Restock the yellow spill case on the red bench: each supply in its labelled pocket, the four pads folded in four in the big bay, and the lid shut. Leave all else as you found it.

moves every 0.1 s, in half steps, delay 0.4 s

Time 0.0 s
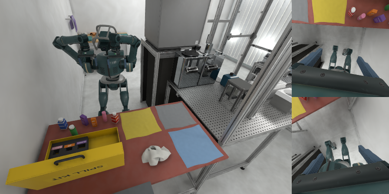C537 R386624520501600500401501487110e321589552 L450617498500600500401500487110e480584563

hold
R500498500 L500498500
R500490500e500490500 L500490500e500490500
R500478500e500478500 L500478500e500478500
R500468500e500466500 L500468500e500466500
R500460500e500460500 L500460500e500460500
R500450500e502456500 L500450500e498456498
R500446502e504456500 L500446500e496458498
R500452500e502458500 L500452500e498458498
R500456500e500456500 L500456500e500458500
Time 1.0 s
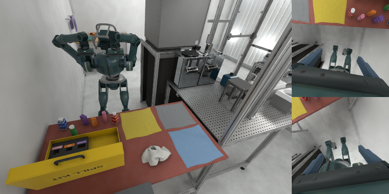C537 R386620520501600500401501487110e321585552 L450613498500600501401500487110e480580563

R500460500e500456500 L500460500e500456500
R500458500e500456500 L500458500e500456500
R500458500e500458500 L500458500e500456500
R500458500e500458500 L500458500e500458500
R500456500e500456500 L500456500e500458500
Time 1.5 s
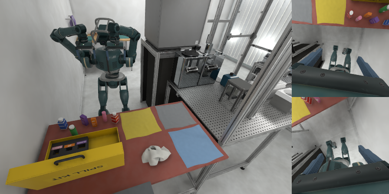C537 R386607520501600500401501487110e321573552 L450600498500600500401500487110e480569562

R500458500e500458500 L500458500e500458500
R500462500e500460500 L500462500e502458500
R500460500e500458500 L500460500e500458500
R500458500e500458500 L500458500e500458500
R500458500e500458500 L500458500e500458500
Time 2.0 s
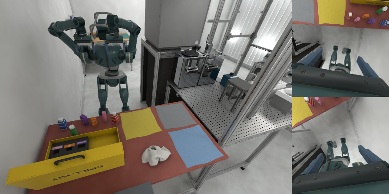C537 R386595520501600500401501487110e321562552 L450588498500600500401500487110e479558563

R500456500e500458500 L500456500e500458500
R500460500e500458500 L500458500e500458500
R500462500e500458500 L500460500e500458500
R500458500e500458500 L500460500e500458500
R500458500e500458500 L500458500e500458500
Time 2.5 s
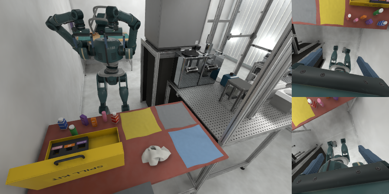C537 R386584520501600500401501487110e321551552 L450577498500600500401500487110e480547563

R500462500e500458498 L500462500e502458502
R500472500e496460498 L500472500e506458502
R500480500e498472498 L500480500e504470502
R500490500e500488500 Le502486502
hold
